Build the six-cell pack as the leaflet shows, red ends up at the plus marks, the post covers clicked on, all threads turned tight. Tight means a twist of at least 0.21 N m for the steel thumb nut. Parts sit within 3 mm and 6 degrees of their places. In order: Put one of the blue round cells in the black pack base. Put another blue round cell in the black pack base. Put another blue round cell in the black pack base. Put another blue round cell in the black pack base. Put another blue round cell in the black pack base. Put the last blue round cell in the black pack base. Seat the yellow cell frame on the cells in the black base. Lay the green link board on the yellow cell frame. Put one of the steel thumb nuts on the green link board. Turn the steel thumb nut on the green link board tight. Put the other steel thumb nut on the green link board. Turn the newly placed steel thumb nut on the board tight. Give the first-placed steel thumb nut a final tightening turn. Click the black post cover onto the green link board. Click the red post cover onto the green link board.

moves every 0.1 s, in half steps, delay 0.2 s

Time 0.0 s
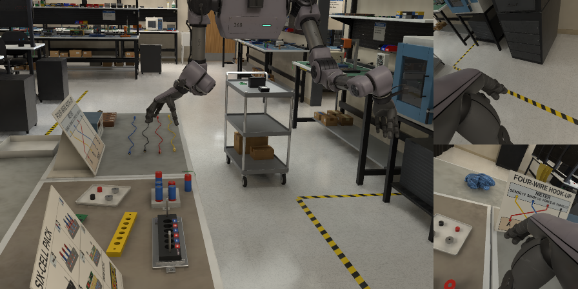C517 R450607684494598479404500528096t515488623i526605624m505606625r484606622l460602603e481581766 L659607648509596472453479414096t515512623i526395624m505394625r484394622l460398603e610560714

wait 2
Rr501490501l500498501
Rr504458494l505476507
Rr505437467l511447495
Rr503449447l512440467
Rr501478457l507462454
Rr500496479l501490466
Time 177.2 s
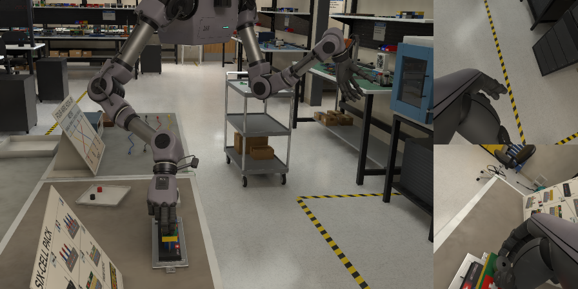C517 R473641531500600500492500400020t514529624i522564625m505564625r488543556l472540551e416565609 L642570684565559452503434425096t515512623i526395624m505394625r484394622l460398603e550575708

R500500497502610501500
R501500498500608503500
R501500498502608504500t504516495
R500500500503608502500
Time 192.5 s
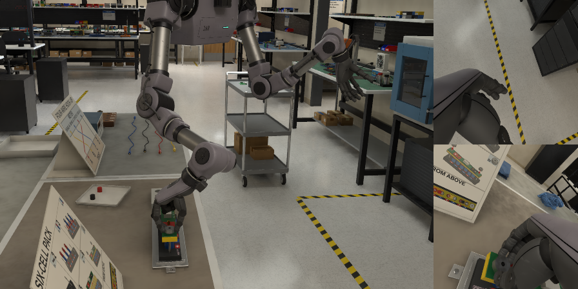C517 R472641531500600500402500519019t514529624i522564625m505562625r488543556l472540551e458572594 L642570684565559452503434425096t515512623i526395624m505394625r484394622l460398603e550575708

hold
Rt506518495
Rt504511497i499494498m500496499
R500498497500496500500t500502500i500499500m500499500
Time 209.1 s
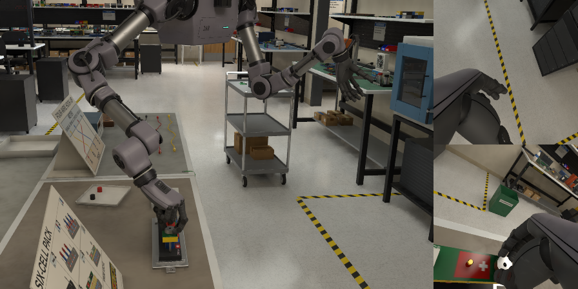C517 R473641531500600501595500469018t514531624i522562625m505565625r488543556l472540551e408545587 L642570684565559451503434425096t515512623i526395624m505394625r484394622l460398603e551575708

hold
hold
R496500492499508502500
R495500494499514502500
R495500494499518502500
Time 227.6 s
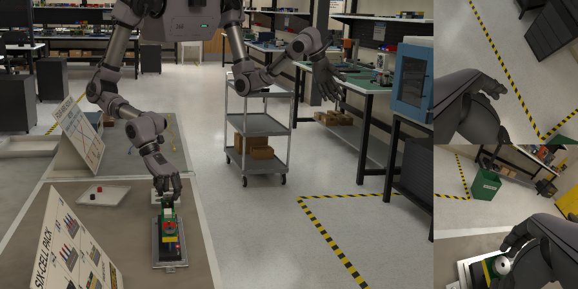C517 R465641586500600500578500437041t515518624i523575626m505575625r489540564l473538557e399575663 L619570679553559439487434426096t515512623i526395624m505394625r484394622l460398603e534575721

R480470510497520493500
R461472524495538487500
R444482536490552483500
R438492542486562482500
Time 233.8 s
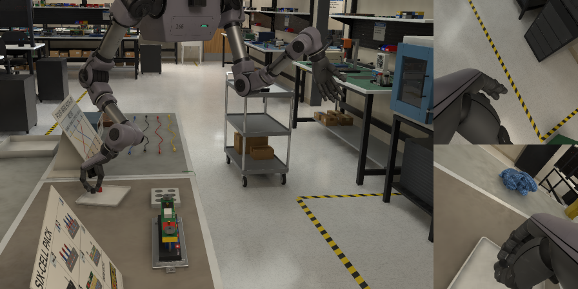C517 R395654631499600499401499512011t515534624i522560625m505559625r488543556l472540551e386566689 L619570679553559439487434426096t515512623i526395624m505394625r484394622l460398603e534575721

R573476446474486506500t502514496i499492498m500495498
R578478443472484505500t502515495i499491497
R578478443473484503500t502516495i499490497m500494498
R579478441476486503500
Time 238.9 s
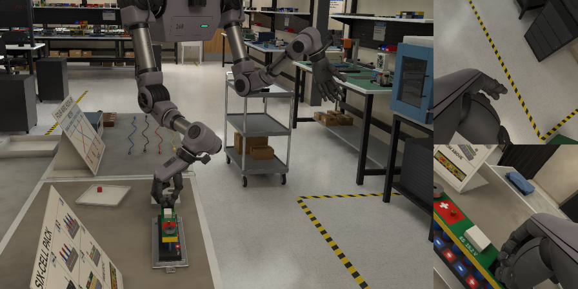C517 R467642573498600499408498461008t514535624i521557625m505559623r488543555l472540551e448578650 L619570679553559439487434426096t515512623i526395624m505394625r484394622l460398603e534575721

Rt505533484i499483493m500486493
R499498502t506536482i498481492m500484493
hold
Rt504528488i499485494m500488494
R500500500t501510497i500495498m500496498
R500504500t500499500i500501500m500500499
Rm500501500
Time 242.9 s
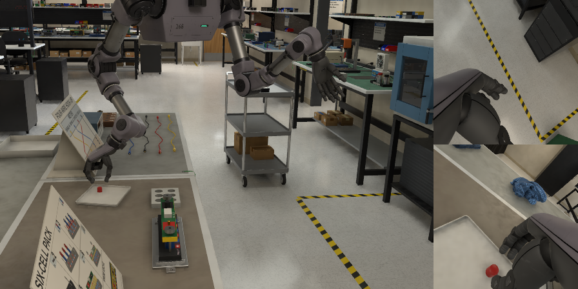C517 R396654649500600500401500487034t515522624i523572626m505572625r489540566l473538559e389558710 L619570679553559439487434426096t515512623i526395624m505394625r484394622l460398603e534575721

R500506500
R500514500
R500526500
R500532500
R500526500
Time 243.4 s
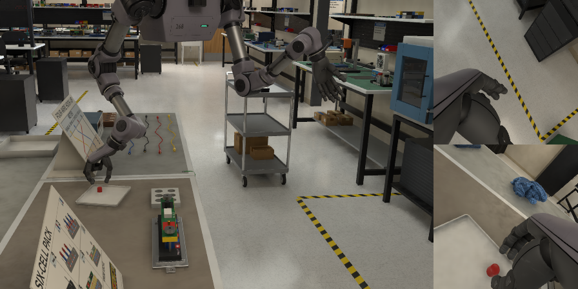C517 R396655649500600500401500487034t515522624i523572626m505572625r489540566l473538559e389559709 L619570679553559439487434426096t515512623i526395624m505394625r484394622l460398603e534575721

R500518500
hold
hold
R500500500
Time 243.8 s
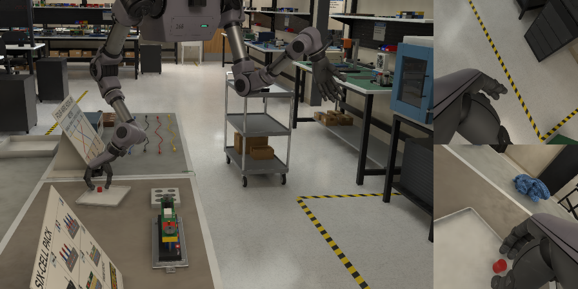C517 R396661649500600500401500487034t515522624i523572626m505572625r489540566l473538559e391561707 L619570679553559439487434426096t515512623i526395624m505394625r484394622l460398603e534575721

hold
Rt500501500i500497500m500498500
Rt500505500i499494500m500495500
Rt500508500i499491500m500492500
Rt500510500i499489499m500490500
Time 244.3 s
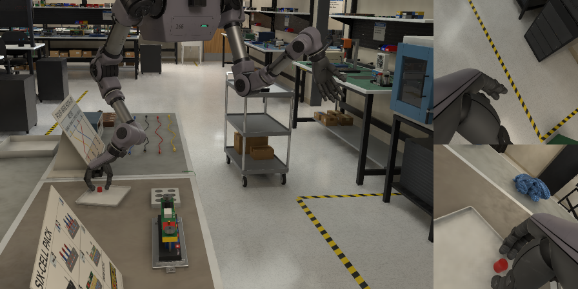C517 R396661649500600500401500487033t515523624i523570626m505570625r489540566l473538559e392561707 L619570679553559439487434426096t515512623i526395624m505394625r484394622l460398603e534575721

Rt500510500i499493499
Rt500503500i500495500m500495500
Ri500499500m500499500
Rt501505498i500496499m500497499r500500499l500500499
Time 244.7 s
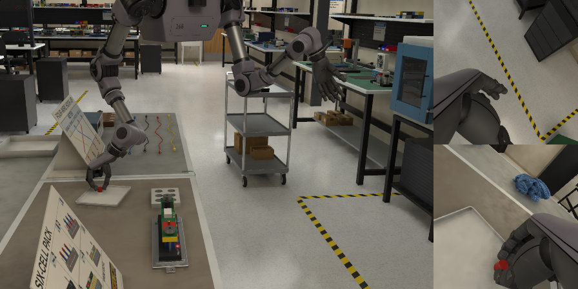C517 R396661649500600500401500487013t515532625i522560625m505561625r489540566l473538559e392561707 L619570679553559439487434426096t515512623i526395624m505394625r484394622l460398603e534575721

Rt502512496i500494497m500495497r500500497l500500497
Rt502514495i499493497m500494497
Rt501514495i499491497m500493497r500500497
R500494500t501513496r500500497l500500498
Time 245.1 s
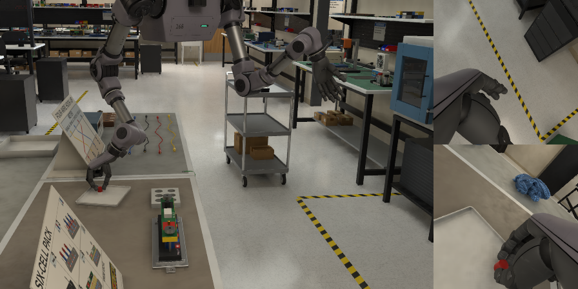C517 R396661649500600500401500487011t515533624i522559625m505559625r489540564l473538557e392561707 L619570679553559439487434426096t515512623i526395624m505394625r484394622l460398603e534575721

R500486500l500500498
R500484500t501510497i499493498m500495498r500500497l500500498
R500486500l500501498
R500490500r500501497l500501498
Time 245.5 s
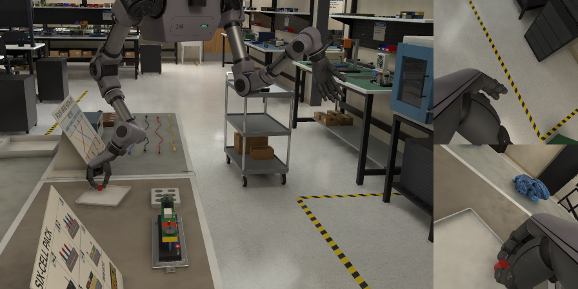C517 R396659649500600500401500487010t515533624i521559625m505559625r489540561l473538555e391561708 L619570679553559439487434426096t515512623i526395624m505394625r484394622l460398603e534575721

Rl500501498
hold
Rr500501498l500501498
R500498500
R500488500
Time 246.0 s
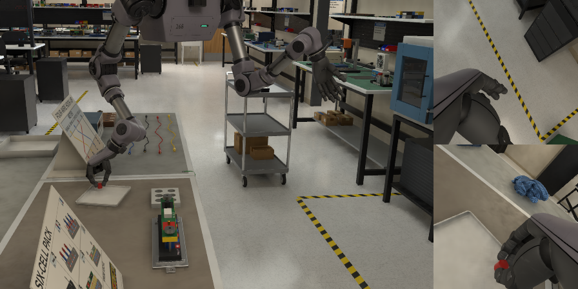C517 R396658649500600500401500487010t515533624i521559625m505559625r488541557l472539552e390560708 L619570679553559439487434426096t515512623i526395624m505394625r484394622l460398603e534575721

R500472500
R502446497
R509426487497496500500
R526428464490492503500t501511497r500501500
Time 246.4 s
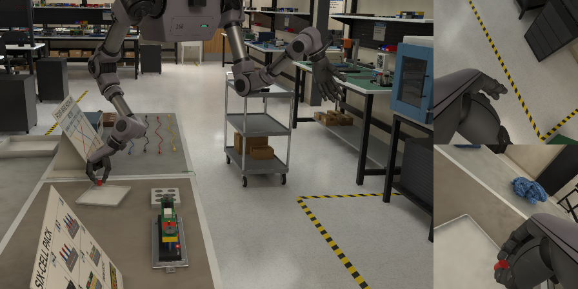C517 R396653649500600500401500487010t515533624i521559625m505559625r488542556l472540551e389558709 L619570679553559439487434426096t515512623i526395624m505394625r484394622l460398603e534575721

R545444441484488506500t502513496i499492497
R560468423479484505500t502515496i499491497m500494498
R563484415478482506500t502515495m500493497
R566492412477482505500
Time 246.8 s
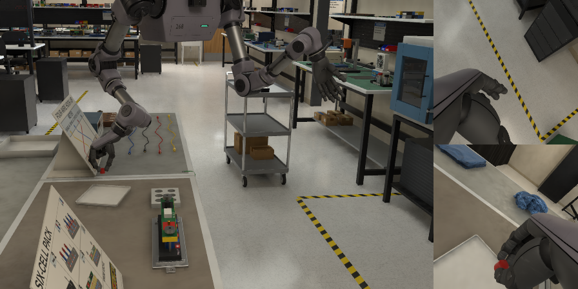C517 R403639640497600492402496480010t515533624i521559625m505559625r488543556l472540551e389557712 L619570679553559439487434426096t515512623i526395624m505394625r484394622l460398603e534575721

R566494412475482504500
R563494415478482504500
R564494413482482502500
R563494412486482500500t501513496m500494498
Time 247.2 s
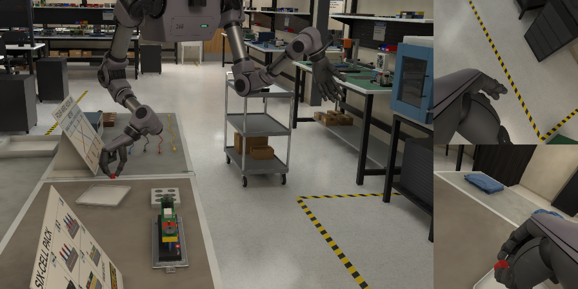C517 R417637620496597474406488469010t515534624i521559625m505559625r488543556l472540551e399566705 L619570679553559439487434426096t515512623i526395624m505394625r484394622l460398603e534575721

R561494411490482500500t501509497i499493497m500496498
R562494409493482500500t501511497i499492497m500495498
R562494409498482499500t501510497i499493498
R561494411503480500500t502511497
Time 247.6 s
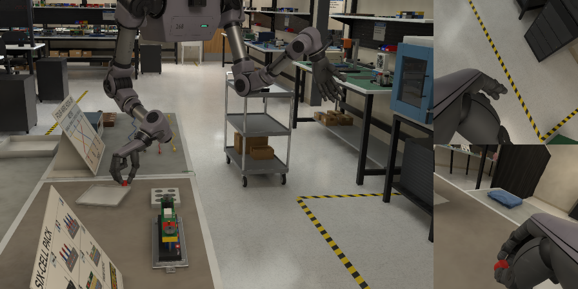C517 R431636600499594465411483458010t515533624i521559625m505559625r488543556l472540551e407574694 L619570679553559439487434426096t515512623i526395624m505394625r484394622l460398603e534575721

R562494409507480500500t502513496i499492498
R562496409512480501500t502515495i499491496m500494497
R562496409515478503500t502516495
R562496409518478503500
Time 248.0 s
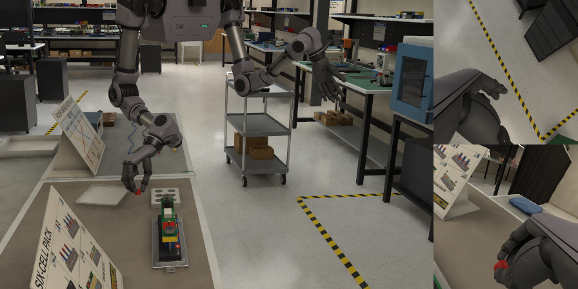C517 R445635581504595469418485445010t515533624i521558626m505559625r488543556l472540551e416580678 L619570679553559439487434426096t515512623i526395624m505394625r484394622l460398603e534575721

R564496408521480505500i499491497
R564496408523480506500
R564496408521478505500
R558496416518480506500
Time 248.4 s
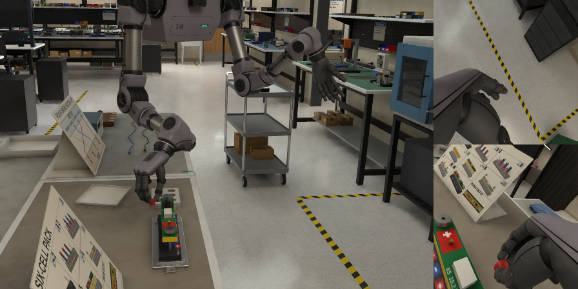C517 R458635561504599484428492431010t515534624i521559625m505559625r488543556l472540551e428581657 L619570679553559439487434426096t515512623i526395624m505394625r484394622l460398603e534575721

R548498429515484506500
R533508454511490505500
R515516479
R504514498
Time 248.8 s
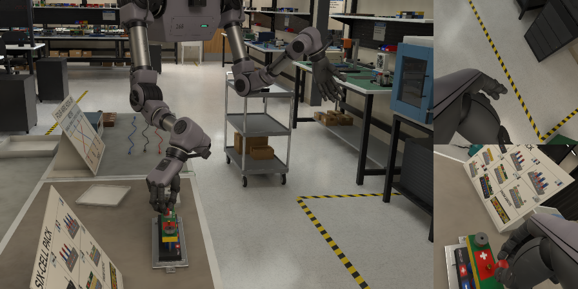C517 R470635544501600498439499421010t515534624i521559625m505559625r488543556l472540551e443575637 L619570679553558439487434426096t515512623i526395624m505394625r484394622l460398603e534575721

Rt501512496i499492497m500495498
Rt501510497i499493498m500496499
hold
hold
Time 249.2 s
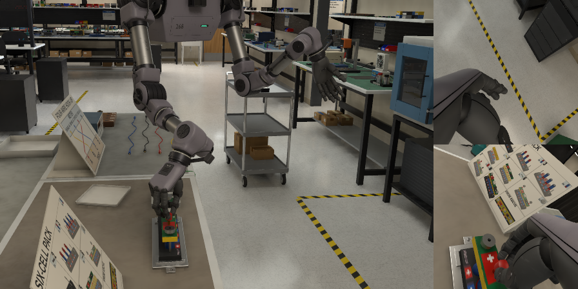C517 R471637543500600499439499420010t515534624i521559625m505559625r488543556l472540551e446573634 L619570679553559439487434426096t515512623i526395624m505394625r484394622l460398603e534575721

R500502500501500498500t501510497
R500506500
R498506499
R500504500
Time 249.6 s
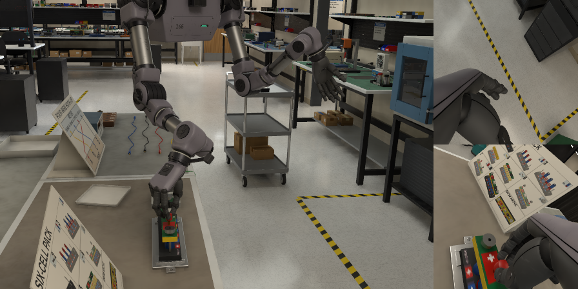C517 R471637543501600499439500420011t515533624i521559626m505559625r488543556l472540551e446573634 L619570679553559439487434426096t515512623i526395624m505394625r484394622l460398603e534575721

R500504500
R500504500
R500508500
R500510500
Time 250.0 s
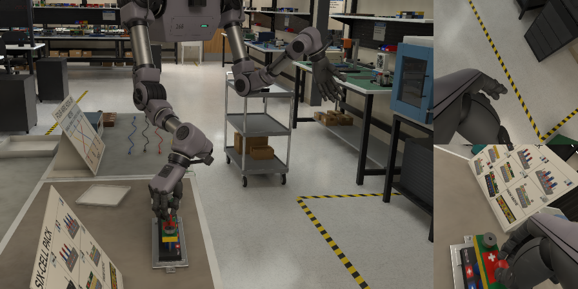C517 R471638543501600499439500420011t515533624i521559626m505559625r488543556l472540551e446573634 L619570679553559439487434426096t515512623i526395624m505394625r484394622l460398603e534575721

hold
R500502500
hold
hold
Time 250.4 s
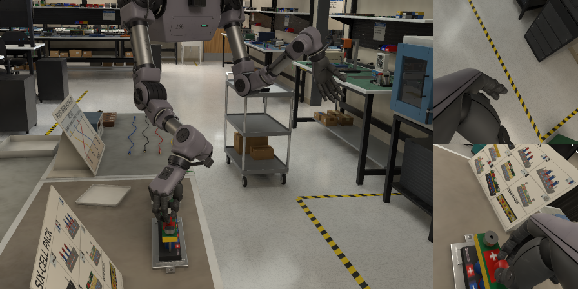C517 R471640543501600499439500420011t515533624i521559626m505559625r488543556l472540551e447573634 L619570679553559439487434426096t515512623i526395624m505394625r484394622l460398603e534575721

R500502500t502512496i499491496m500494497
R500504500t503521492i499487495m500490495r500500501
R500506500t503525490i499485494m500488494
R500508500t503526490
R500510500i499485494r500500499
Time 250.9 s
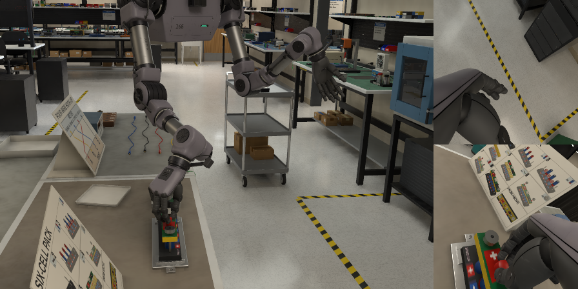C517 R471640543501600499439500420010t515533624i521558625m505558625r488543556l472540551e447573634 L619570679553559439487434426096t515512623i526395624m505394625r484394622l460398603e534575721

R499514502t504529487i499484493m500487494
R499518502t506533484i499483492m500486493
R499520502t506537482i499482492m500485493
hold
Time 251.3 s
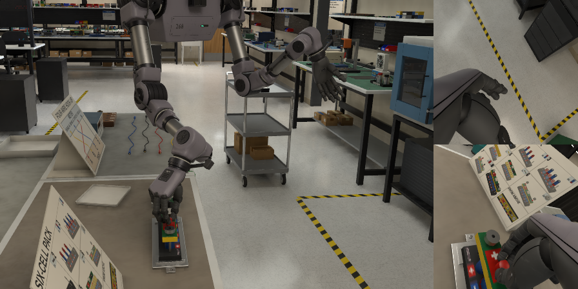C517 R471641543501600499439500420009t514533624i521557625m505558624r488543556l472540551e447573633 L619570679553559439487434426096t515512623i526395624m505394625r484394622l460398603e534575721

R499516504m500484492
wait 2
R499510504
R499502504
R499498504
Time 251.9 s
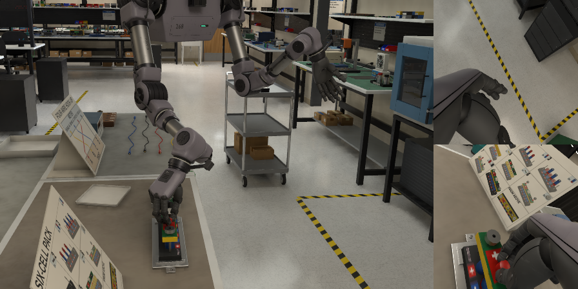C517 R471642543501600499439499420009t513533624i521555624m505557624r488543555l472540551e448573633 L619570679553559439487434426096t515512623i526395624m505394625r484394622l460398603e534575721

R499496502
Rt506533484i499483493m500484492
Rt504528488i499486494m500487493l500501500
Rt505531486i499484493m500485492
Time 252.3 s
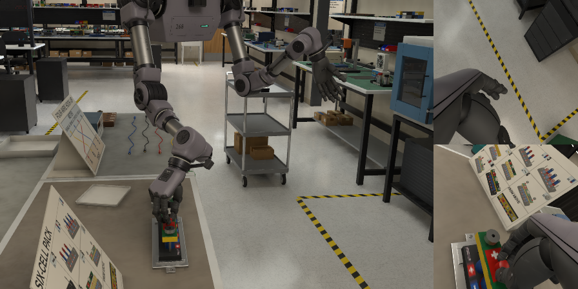C517 R471641543501600499439500420009t514534624i521557625m505558624r488543555l472540551e447573633 L619570679553559439487434426096t515512623i526395624m505394625r484394622l460398603e534575721

Rt505534483i499482492m500484491
Rt504528488i499486494m500487493
R500500500t501510497i500495498m500495498
R500502500t500499500i500501500m500501500
hold
Rt500500499i500501500m500501500
Rt500500499i500501500m500501500
R499500502t500498500i500503500m500503500
R499490502t501495500i501508500m500507500r500499503l500498502
R499478502t501492500i501513500m500511500r500497506l500499504
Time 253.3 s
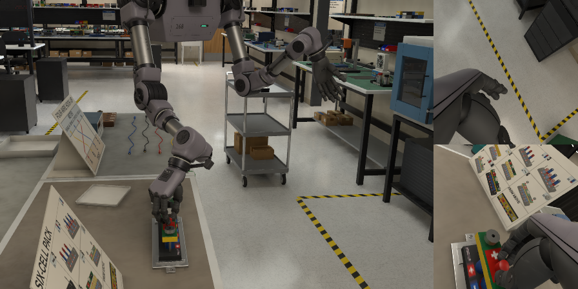C517 R471641543501600499439500420014t513531624i521559625m505560625r488543555l472541551e447573633 L619570679553559439487434426096t515512623i526395624m505394625r484394622l460398603e534575721

R497458510492500497500t501491500i501513500m500512500r500498507l500499504
R493440524483500496500t501490500i501511500m500511500r500499506l500499505
R486426540477502494500r500500504l500499504
R487420542473502493500r500500503l500499504
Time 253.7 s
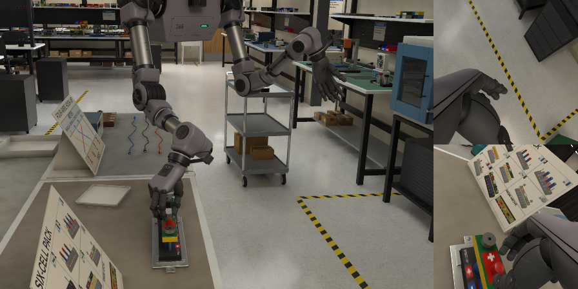C517 R471636544502600497439499421033t514523624i523571625m505571625r489540561l472539554e445574636 L619570678553558439487434426096t515512623i526395624m505394625r484394622l460398603e534575721

R488422541474502491500l500499502
R489434536479502492500
R493452524485502497500
R495472514491502499500
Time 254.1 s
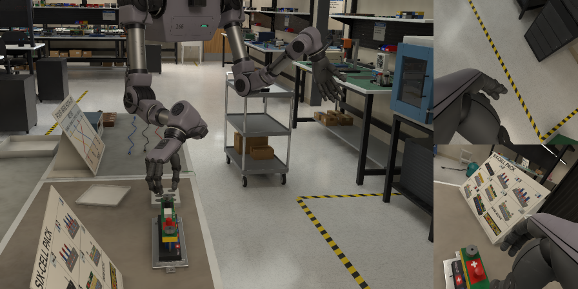C517 R468619552507597478438487423046t515517624i523577625m505577625r489540565l473538559e434580649 L619570679553559439487434426096t515512623i526395624m505394625r484394622l460398603e534575721

R498488506
R499496502498500499500
hold
R500500500
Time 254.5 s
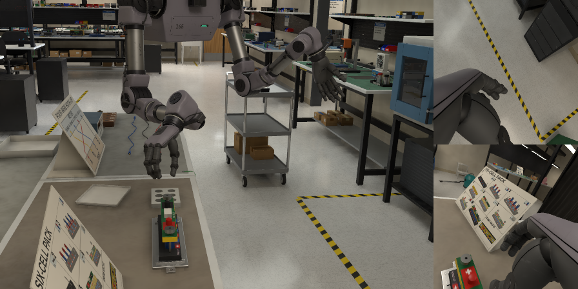C517 R467612555509595471437483424046t515516624i523577625m505577625r489541566l473538559e432581654 L619570679553559439487434426096t515512623i526395624m505394625r484394622l460398603e534575721

hold
hold
hold
hold
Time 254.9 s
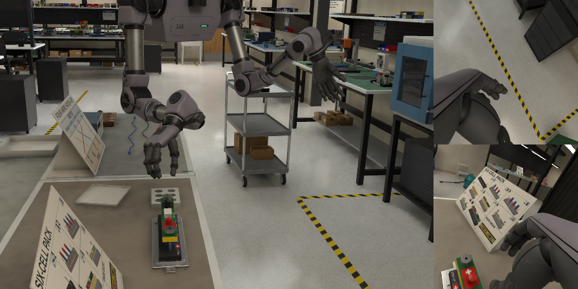C517 R467612555509595471437483424046t515516624i523577625m505577625r489541566l473538559e431581655 L619570679553559439487434426096t515512623i526395624m505394625r484394622l460398603e534575721

hold
hold
hold
hold
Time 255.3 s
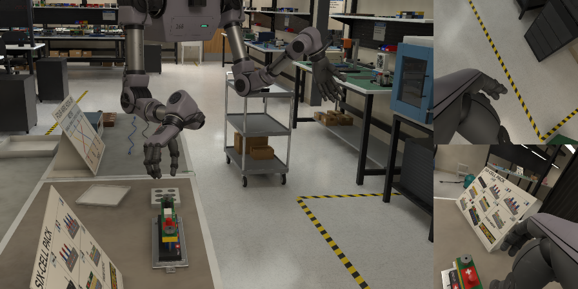C517 R467612555509595471437483424046t515516624i523577625m505577625r489541566l473538559e431581655 L619570679553559439487434426096t515512623i526395624m505394625r484394622l460398603e534575721

done
